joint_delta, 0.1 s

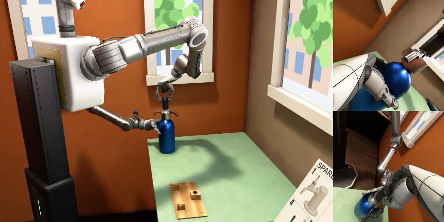R joints 99 35 -126 81 -9 45 73, 586 -6 1076, 0 -1 -100, -46 89 -1, 27, tips 15 29 134, 25 72 135, 7 72 134, -11 44 63. L joints 29 33 -71 82 47 18 79, 589 -5 894, -8 -98 -17, -100 8 0, 89, tips 10 4 135, 25 -101 135, 7 -102 135, -11 -103 131. Torso joints 883. Base. Camera -555 -1196 1564, 66 68 -32, 71 -70 -3

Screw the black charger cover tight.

R515554485634539259666486t503532489i498485495m499486495r500501498 L499500500499501498500485t502467502i498523500m499511499r500506501 B500500500
